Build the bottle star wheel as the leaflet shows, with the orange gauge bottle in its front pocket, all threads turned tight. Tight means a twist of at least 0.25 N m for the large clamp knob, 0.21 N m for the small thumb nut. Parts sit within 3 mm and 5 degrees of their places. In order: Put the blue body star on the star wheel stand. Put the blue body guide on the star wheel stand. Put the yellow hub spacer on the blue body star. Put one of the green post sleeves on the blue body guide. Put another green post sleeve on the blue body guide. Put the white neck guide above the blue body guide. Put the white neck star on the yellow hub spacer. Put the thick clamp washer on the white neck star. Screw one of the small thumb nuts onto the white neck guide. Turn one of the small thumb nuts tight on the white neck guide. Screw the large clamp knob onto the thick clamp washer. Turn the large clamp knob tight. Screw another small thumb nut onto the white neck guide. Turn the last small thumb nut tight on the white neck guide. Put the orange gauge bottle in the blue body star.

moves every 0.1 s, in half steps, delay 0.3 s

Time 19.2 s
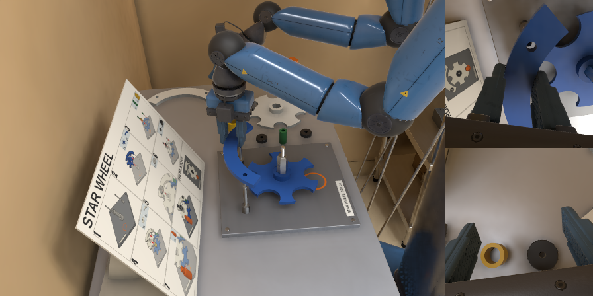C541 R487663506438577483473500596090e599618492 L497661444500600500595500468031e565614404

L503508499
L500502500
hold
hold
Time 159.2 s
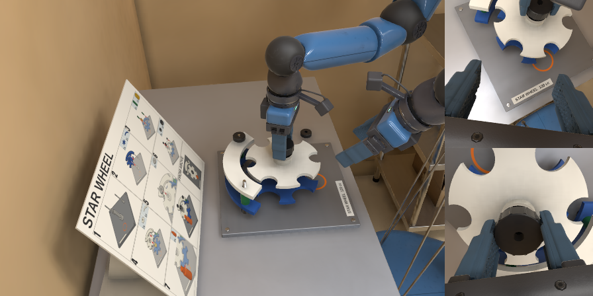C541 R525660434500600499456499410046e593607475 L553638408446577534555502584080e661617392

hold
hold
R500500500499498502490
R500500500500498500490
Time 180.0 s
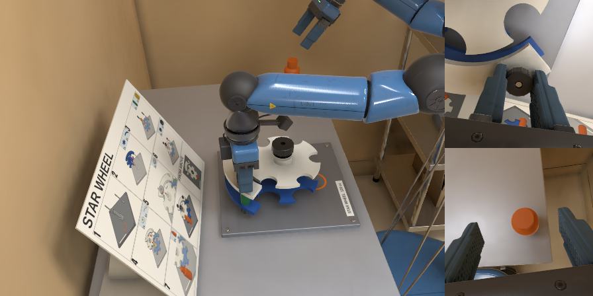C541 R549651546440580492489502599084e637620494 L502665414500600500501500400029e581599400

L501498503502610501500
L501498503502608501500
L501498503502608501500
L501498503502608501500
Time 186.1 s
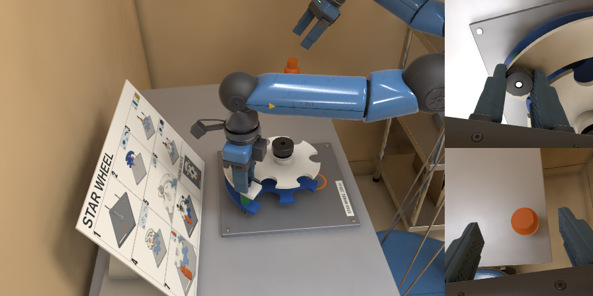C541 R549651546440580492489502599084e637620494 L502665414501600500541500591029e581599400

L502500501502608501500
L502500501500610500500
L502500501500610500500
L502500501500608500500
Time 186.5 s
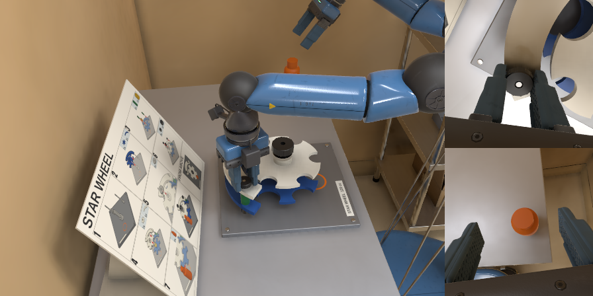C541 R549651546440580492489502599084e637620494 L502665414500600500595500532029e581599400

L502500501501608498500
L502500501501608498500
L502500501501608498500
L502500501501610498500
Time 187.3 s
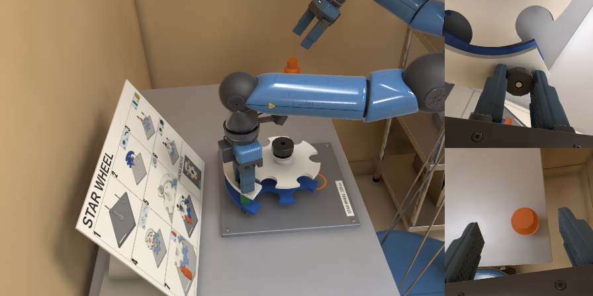C541 R549651546440580492489502599084e637620494 L502666414500600500522500402029e581599401

L502500501501608498500
L502500501500610500500
L502500501500610500500
L502500501501608498500
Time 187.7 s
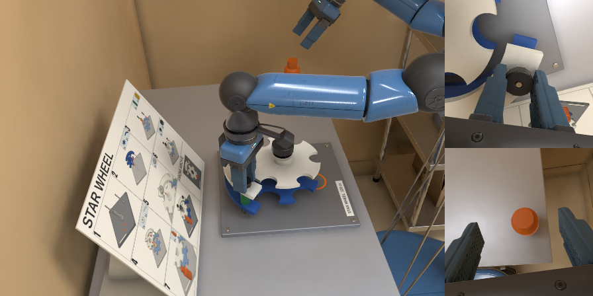C541 R549651546440580492489502599084e637620494 L502666414500600499442500418029e581599401

L502500501501608498500
L502500501501608498500
L502500501501608498500
L502500501501610498500
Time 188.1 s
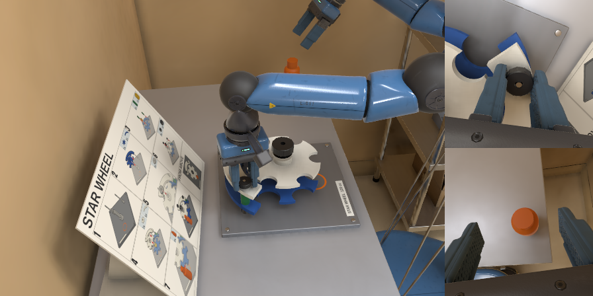C541 R549651546440580492489502599084e637620494 L502666414500600499400500499029e581599401

L502500501501610498500
L502500501501608498513
L502500501501608498500
L502500501501600498500
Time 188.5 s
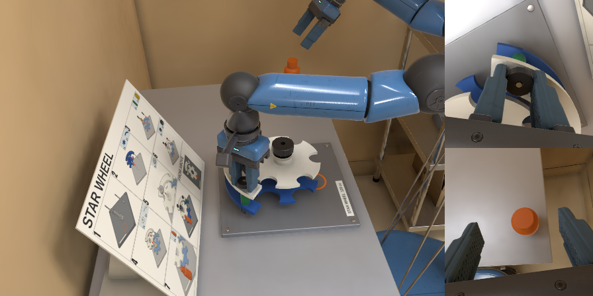C541 R549651546440580492489502599084e637620494 L502666414499600500425500566029e581599401

L502500501501562498500
L502500501500522500500
L500498500500504500500
hold
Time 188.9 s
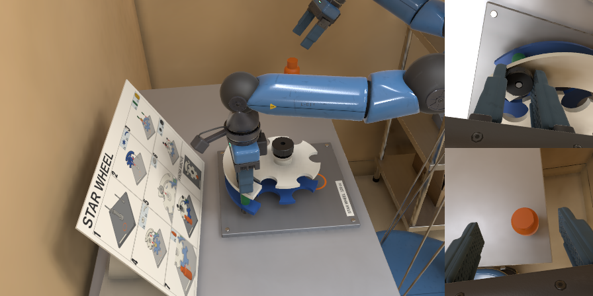C541 R549651546440580492489502599084e637620494 L502666414500600500491500600031e581599400

hold
hold
L500498500500456500500
L500498500500414500500
L500500500500400500500
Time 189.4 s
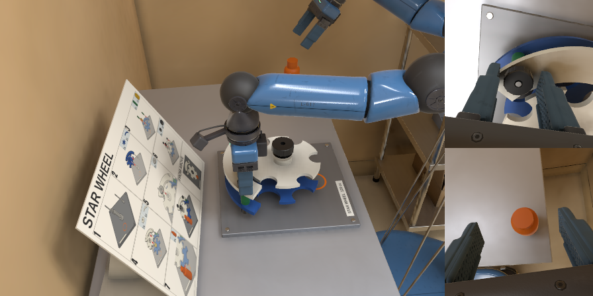C541 R549651546440580492489502599084e637620494 L503666414500600500496500600042e581599400

L500500500500400500500
L500500500500400500500
L500500500500400500500
L500498500500400500500
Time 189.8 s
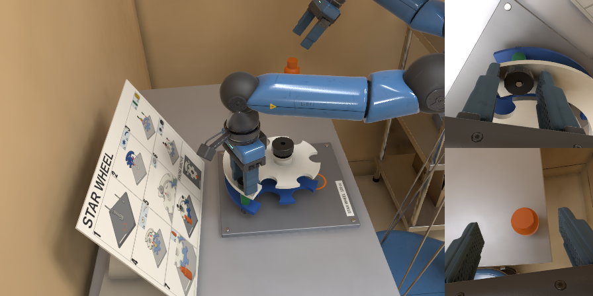C541 R549651546440580492489502599084e637620494 L502666414500600500446500584042e581599400

L500498500500400500500
L500500500500398500500
L500500500500398500500
L500498500501400498500
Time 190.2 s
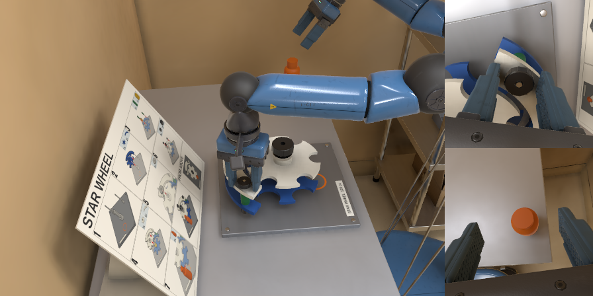C541 R549651546440580492489502599084e637620494 L502666414500600500403500523042e581599400

L502498501501400498500
L500500500500400500500
L500500500498400499500
L501498498500400500500
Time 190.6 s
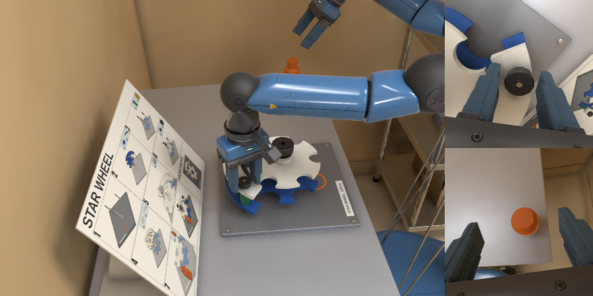C541 R549651546440580492489502599084e637620494 L502666414500600500415500448042e581599400

L502498501500400500500
L502500501500400500500
L500500500500400500500
L501500498500400500500
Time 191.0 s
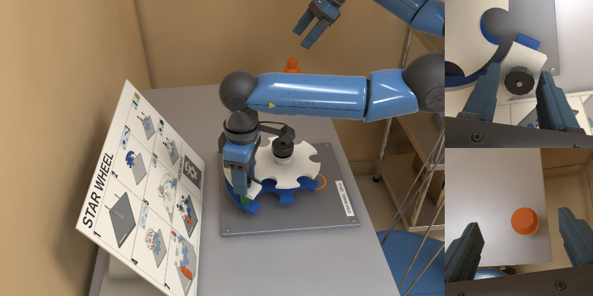C541 R549651546440580492489502599084e637620494 L502665414500600500475500403042e581599400

L500498500500400500460
L500498500500400500460
L500500500500406500460
L500500500500442500462
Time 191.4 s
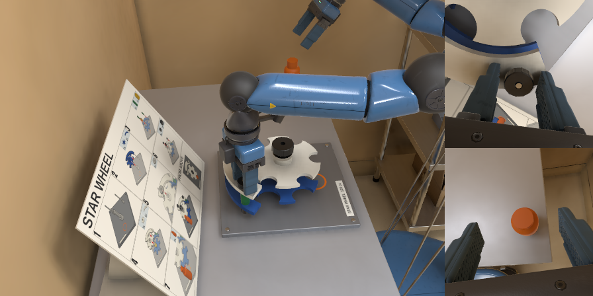C541 R549651546440580492489502599084e637620494 L502666414500600500550500413042e581599401

L500500500500480500500
hold
hold
hold
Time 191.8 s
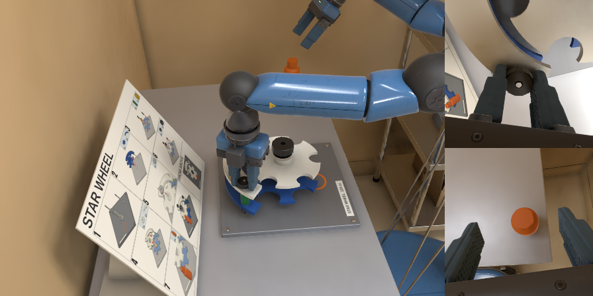C541 R549651546440580492489502599084e637620494 L502665414500600500592500460029e581599401

hold
L500500500500544500500
L500500500500588500500
L500500500500600500500
L500500500500600500500
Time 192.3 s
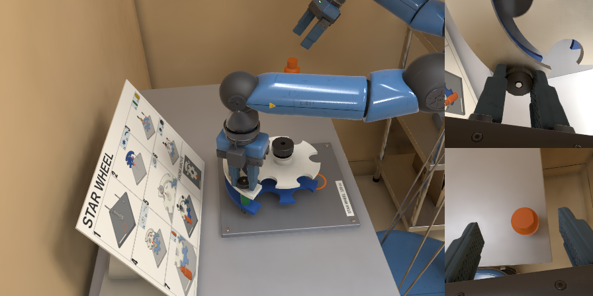C541 R549651546440580492489502599084e637620494 L502665414500600500590500457029e581599401

L500500500500600500500
L500500500501600498500
L500500500501600498500
L500500500500602500500
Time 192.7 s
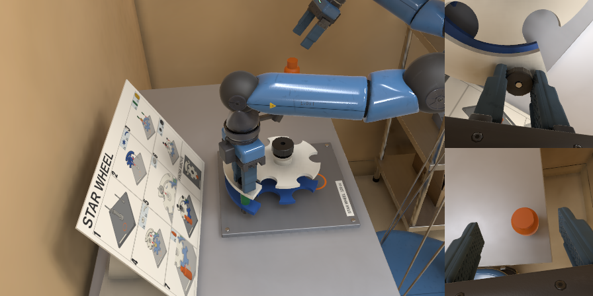C541 R549651546440580492489502599084e637620494 L502665414500600500535500406029e581599401

L500500500500602500500
L500500500500600500500
L500500500500600500500
L500500500500602500500
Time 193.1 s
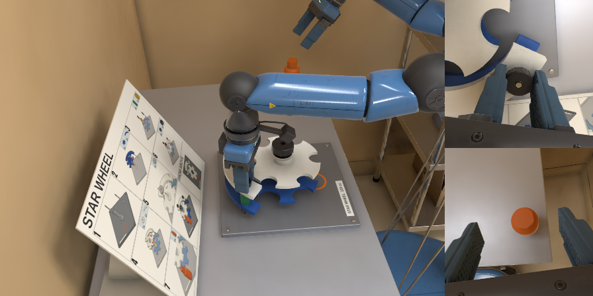C541 R549651546440580492489502599084e637620494 L502665414500600500459500409029e581599401

L499500502500602500500
L501498503500596500500
L502498501500572500500
L500500500500492500500
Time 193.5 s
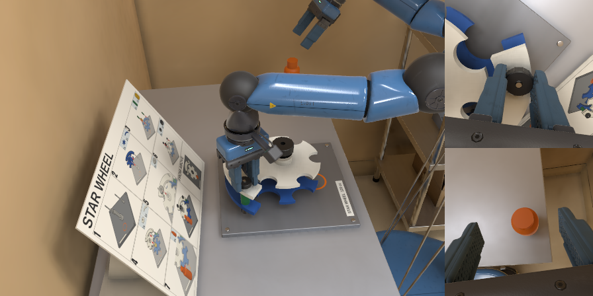C541 R549651546440580492489502599084e637620494 L502665414500600499407500463029e581599401

hold
hold
hold
hold
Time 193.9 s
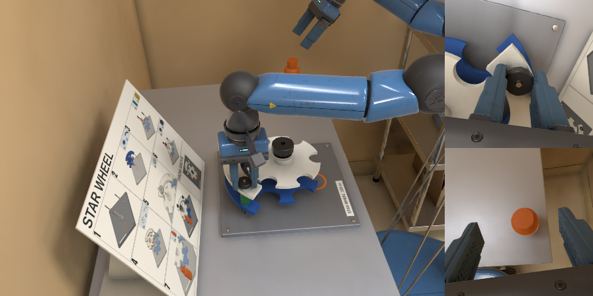C541 R549651546440580492489502599084e637620494 L502665414500600499401500487029e581599401

L500500500500526500500
L500500500500548500500
L500500500500536500500
L500500500500514500500
hold
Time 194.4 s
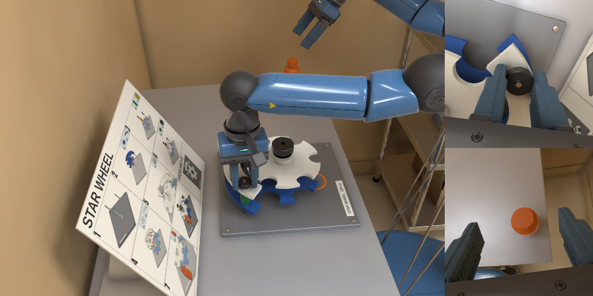C541 R549651546440580492489502599084e637620494 L502665414500600499400500494029e581599401

hold
L500500500500528500500
L500500500500550500500
L500500500500536500500
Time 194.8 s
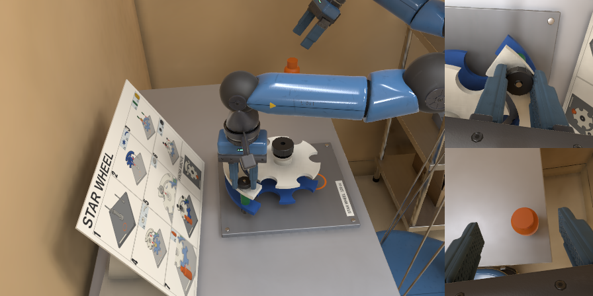C541 R549651546440580492489502599084e637620494 L502665414500600499400500510028e581599401

hold
hold
R487520499500500500485 L500500500500502500517
R476542496502498501474
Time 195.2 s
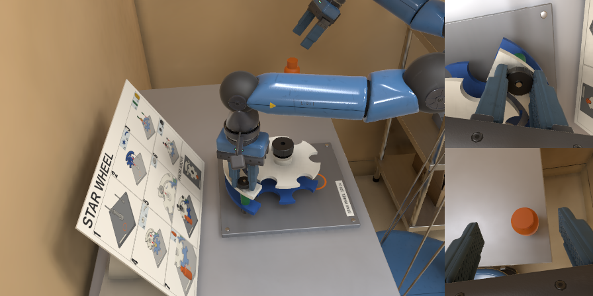C541 R549651546440580492489502599084e637620494 L502666414500600499405500532027e581599401

R471554496
R471558496500498500473
R479550498
R489538500
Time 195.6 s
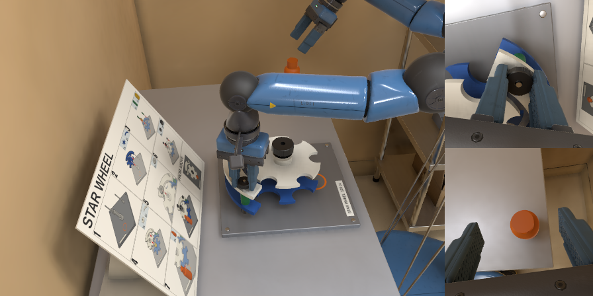C541 R546655546440580492488501599084e637620494 L502666414500600499406500533027e581599401

R496520498
hold
hold
hold
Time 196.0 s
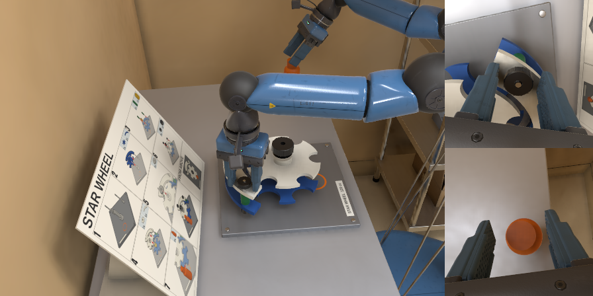C541 R541667545441580491487502599057e635620496 L502666414500600499406500534044e581599401

R500500500500500500460 L503472497499502502500
R500500500500500500460 L506446492498508506500
R500498500502500501460 L518450473491522516500
L535464454484536526500
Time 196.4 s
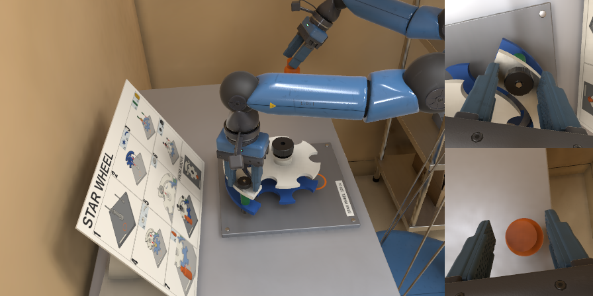C541 R542667545440580491488501599057e635620496 L502666414500600499406500534044e581599401

R503498499500500500460 L545476441478544532500
L547484437472548534500
L547488437469548532500
L546488439465546531500
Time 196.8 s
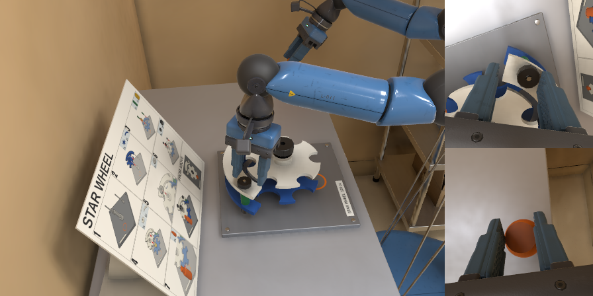C541 R541667545440580492488501599031e636620496 L507655407484598493415490552044e598610397

L543490442464542528500
L538490447465536524500
L531490459472526519500
L524492471479518513500
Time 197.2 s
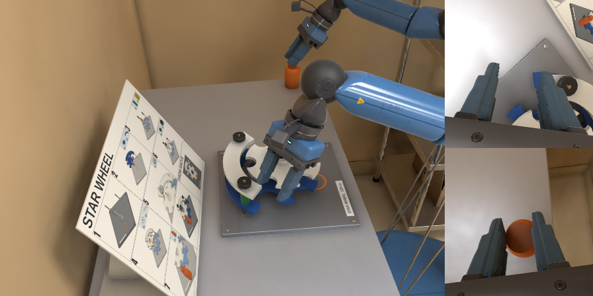C541 R542667545440580492488501599030e636620496 L517652395459590482439488578044e617618394

L512496483488510508500
hold
hold
hold
